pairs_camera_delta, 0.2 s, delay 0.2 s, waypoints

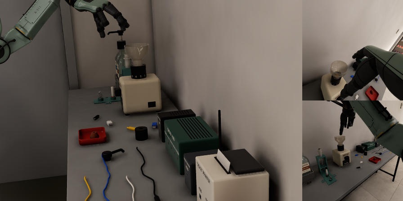R -146 -270 1712, 47 83 28, 66 -12 -74, 115, tips 19 -13 147, 31 126 149, 8 125 150, -13 48 80. Camera 528, -6 -96 -27

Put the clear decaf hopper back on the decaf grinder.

position x=-6 y=+2 z=+0 rotation rx=-1.3 ry=-1.1 rz=-0.1 thumb thumb_x=+0 thumb_y=+0 thumb_z=+0 index index_x=+0 index_y=-1 index_z=+0 middle middle_x=+0 middle_y=+0 middle_z=+0 ring ring_x=+0 ring_y=+0 ring_z=+0
